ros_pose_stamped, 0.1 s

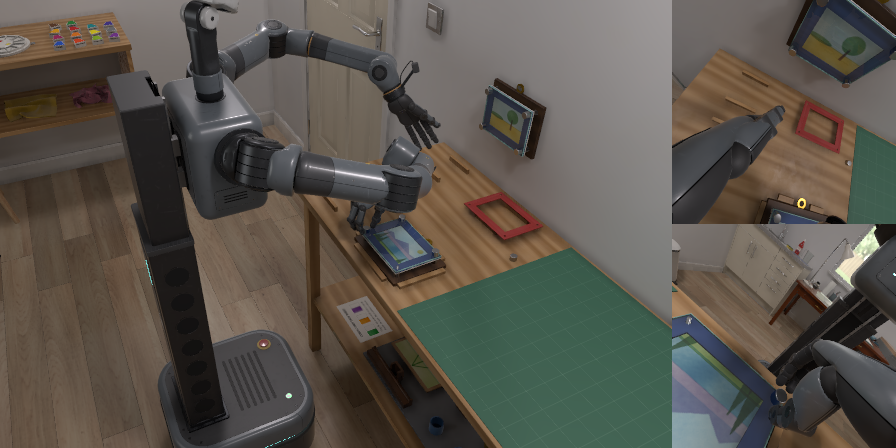R 406 -115 858, -6 -1 -100, -99 -13 6, 26, tips 17 26 123, 25 68 124, 6 68 124, -13 40 66. L 626 -19 1029, -9 -86 -50, -65 -33 68, 27, tips 58 -103 74, 33 -140 101, 6 -153 101, -22 -144 97. Base. Camera -223 -1243 1867, 34 71 -61, 91 -43 0
right_pose: {position: {x: 0.4055, y: -0.1146, z: 0.8577}, orientation: {x: 0.753, y: -0.657, z: -0.021, w: 0.023}}
right_gripper: {position: 0.0261}
right_thumb: {thumb_x: 0.0165, thumb_y: 0.0255, thumb_z: 0.1234}
right_index: {index_x: 0.0254, index_y: 0.0680, index_z: 0.1245}
right_middle: {middle_x: 0.0056, middle_y: 0.0682, middle_z: 0.1242}
right_ring: {ring_x: -0.0131, ring_y: 0.0400, ring_z: 0.0663}
left_pose: {position: {x: 0.6262, y: -0.0188, z: 1.0293}, orientation: {x: 0.803, y: -0.322, z: 0.140, w: 0.482}}
left_gripper: {position: 0.0267}
left_thumb: {thumb_x: 0.0581, thumb_y: -0.1031, thumb_z: 0.0742}
left_index: {index_x: 0.0329, index_y: -0.1395, index_z: 0.1006}
left_middle: {middle_x: 0.0056, middle_y: -0.1530, middle_z: 0.1013}
left_ring: {ring_x: -0.0219, ring_y: -0.1441, ring_z: 0.0971}
base: {forward: 0.0000, left: 0.0000, turn_left: 0.000}

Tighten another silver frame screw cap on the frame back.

right_pose: {position: {x: 0.4052, y: -0.1147, z: 0.8575}, orientation: {x: 0.755, y: -0.654, z: -0.020, w: 0.027}}
right_gripper: {position: 0.0259}
right_thumb: {thumb_x: 0.0160, thumb_y: 0.0252, thumb_z: 0.1234}
right_index: {index_x: 0.0252, index_y: 0.0680, index_z: 0.1245}
right_middle: {middle_x: 0.0056, middle_y: 0.0679, middle_z: 0.1242}
right_ring: {ring_x: -0.0132, ring_y: 0.0400, ring_z: 0.0666}
left_pose: {position: {x: 0.6263, y: -0.0196, z: 1.0291}, orientation: {x: 0.803, y: -0.322, z: 0.140, w: 0.482}}
left_gripper: {position: 0.0262}
left_thumb: {thumb_x: 0.0580, thumb_y: -0.1031, thumb_z: 0.0742}
left_index: {index_x: 0.0338, index_y: -0.1423, index_z: 0.0969}
left_middle: {middle_x: 0.0056, middle_y: -0.1522, middle_z: 0.1021}
left_ring: {ring_x: -0.0217, ring_y: -0.1442, ring_z: 0.0970}
